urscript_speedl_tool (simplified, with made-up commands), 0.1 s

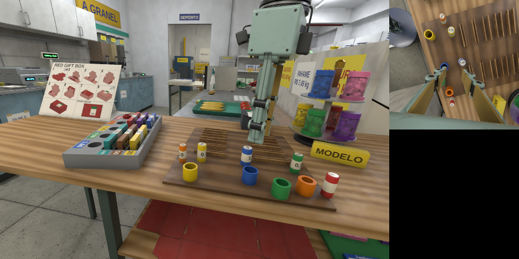R 166 140 400, -1 100 1, 56 0 83, 52. Camera 275, 1 34 94, 100 -4 0

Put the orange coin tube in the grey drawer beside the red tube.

speedl(in_tool([-0.224, -0.010, 0.006, 0.00, 0.00, 0.00]), a=5)
rq_move(180)
